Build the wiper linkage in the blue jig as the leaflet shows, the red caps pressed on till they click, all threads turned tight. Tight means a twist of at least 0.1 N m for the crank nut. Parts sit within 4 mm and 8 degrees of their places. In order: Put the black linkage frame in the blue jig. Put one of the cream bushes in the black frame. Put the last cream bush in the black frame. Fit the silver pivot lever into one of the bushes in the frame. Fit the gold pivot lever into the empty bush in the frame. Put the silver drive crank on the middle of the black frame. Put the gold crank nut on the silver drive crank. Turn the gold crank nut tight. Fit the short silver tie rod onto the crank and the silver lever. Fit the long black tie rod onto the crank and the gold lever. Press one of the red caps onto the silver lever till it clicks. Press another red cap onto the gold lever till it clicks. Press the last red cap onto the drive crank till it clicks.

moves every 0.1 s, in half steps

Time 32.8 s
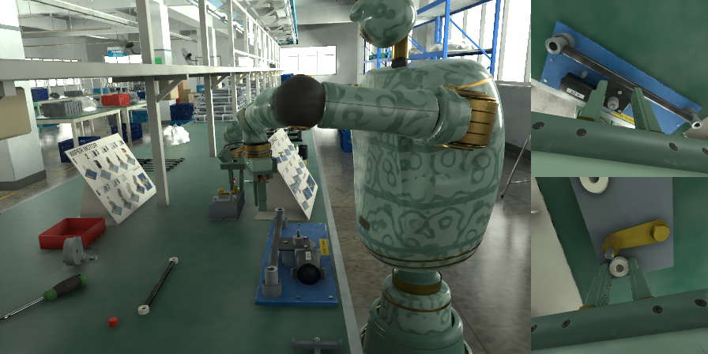C514 R468610639500600500400500508025e535527635 L493581499502600499478501597035e514512432

R500436500 L540500404
R500416496 L551498381
R502410496 L551498381
R502398496 L550498383
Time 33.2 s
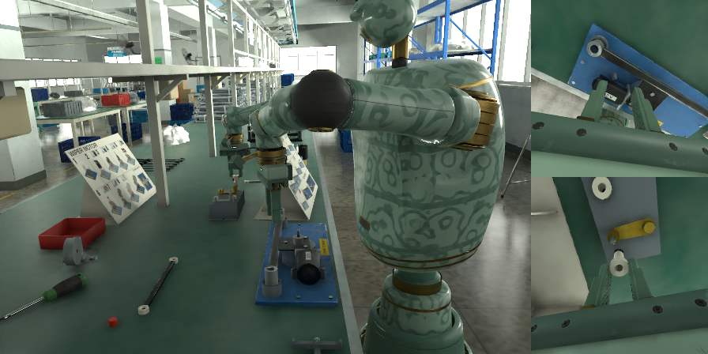C514 R468594639499600501400499508025e540524637 L502581477501600499478501597035e522510410

R503390490 L550500383e572508389
R508410459 L552500383
R516438425 L551500381
R518466399500498498500 L550500383
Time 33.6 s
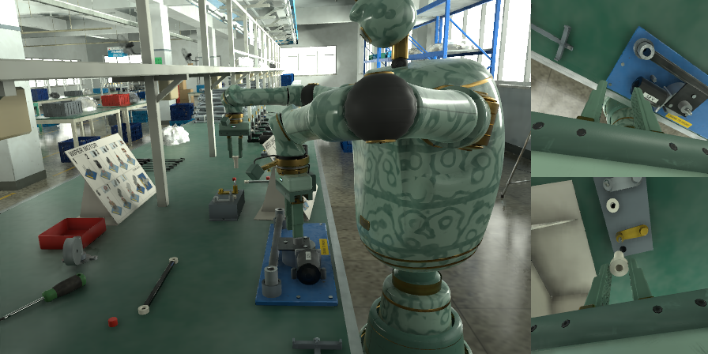C514 R469575631499600501400499509025e543522638 L513581452501600500478501597035e540512387

R522484384 L548500390
R523494372 L531500431
R524498366498500498500e473486489 L513500473
R522502366e459480484
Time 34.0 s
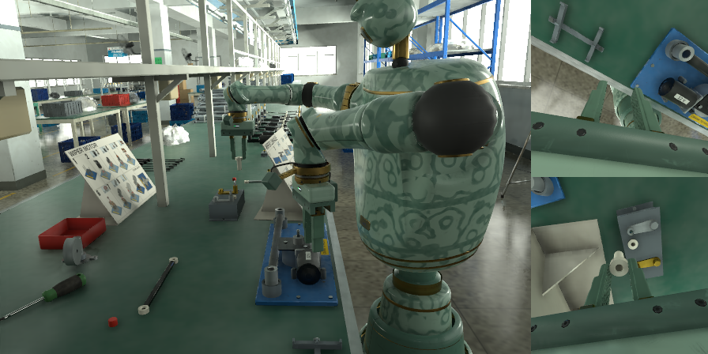C514 R474573605499600502400499508025e540521637 L519581437501600499478501597035e555514376

R524504366498500498500e448478477
R526502364e439478470
R526500364e432474461
R524500364498500498500e425470448
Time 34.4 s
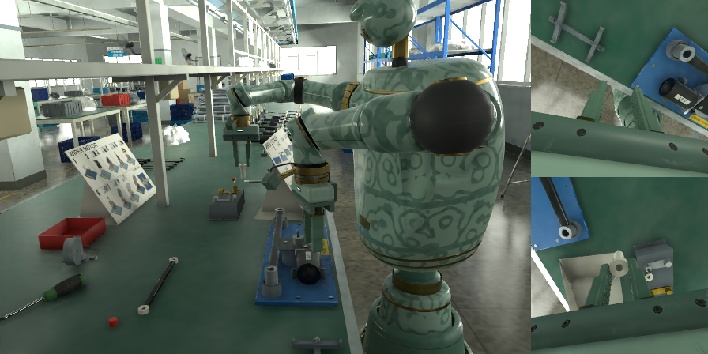C514 R478573577499600502400499508025e528516631 L519581437501600499478501597035e555514376

R524500366e420470437
R526500366498500498500e419470425
R526502364e420468413
R524502364e424468402
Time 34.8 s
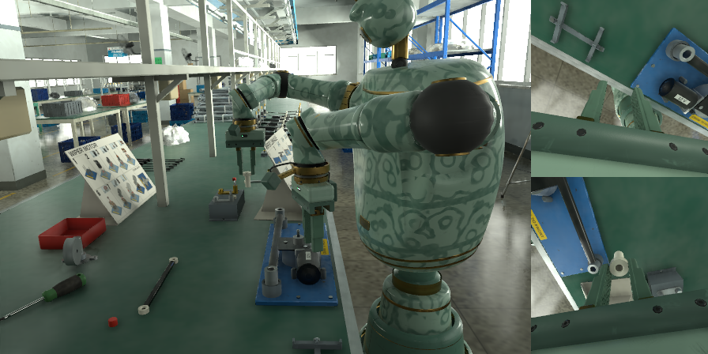C514 R483573549499600501400499508025e511509615 L519581437501600499478502597035e555514376

R524502364500500500500e427476392
R524508366e436484385
R524516368
R524524370498500498500
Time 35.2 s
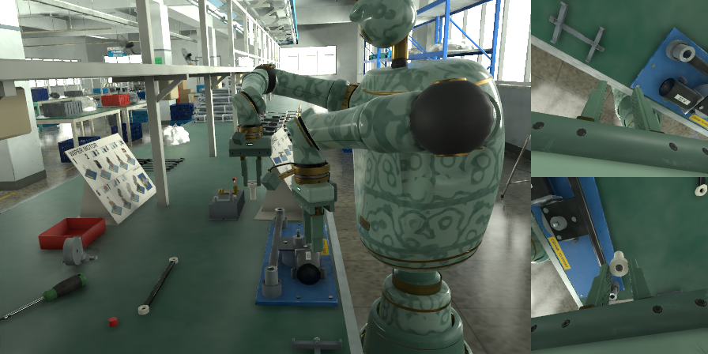C514 R488575521499600502400499508025e498505591 L519581437501600499478502597035e555514376

R524530370
R524536370
R523542372
R523548374
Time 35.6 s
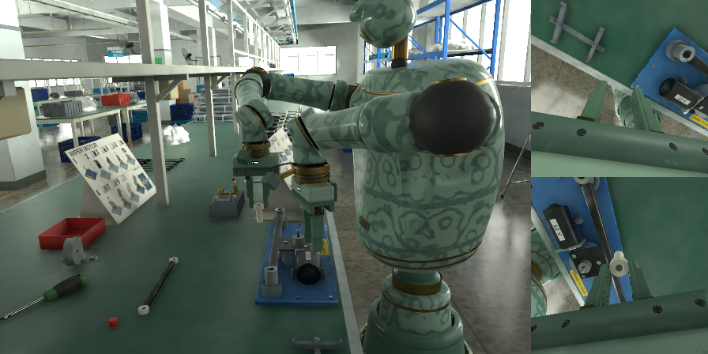C514 R493582494500600502400500508025e492508564 L519581437501600499478502597035e555514376

R523550374
R523550372
R523546380
R516530423
